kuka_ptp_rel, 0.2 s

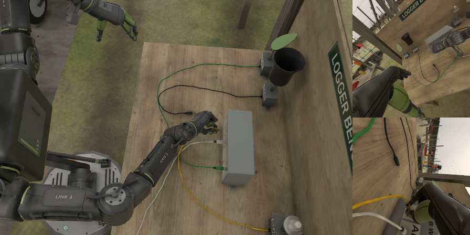R joints 87 10 -106 65 43 -24 -1, 689 42 67, 74 -14 -66, 21 98 3, 1, tips 15 36 125, 16 59 126, 7 45 63, -10 43 56, -22 42 51. L joints 3 121 33 125 109 -72 49, 361 272 345, 0 0 -100, -100 0 0, 96, tips 15 12 123, 21 -106 124, 4 -106 125, -13 -107 122, -28 -104 102. Torso joints 415. Base. Camera 498 -407 1074, 4 45 -89, 100 -8 1

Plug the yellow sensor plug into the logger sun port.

R: PTP_REL {A1 0.01, A2 -0.95, A3 -0.71, A4 -1.94, A5 1.17, A6 0.94, A7 -0.59}
R: GRIP(0.0)
L: PTP_REL {A1 -0.05, A2 -0.15, A3 -0.17, A4 0.31, A5 -0.30, A6 0.17, A7 0.22}
SET_torso({t1 2.0})
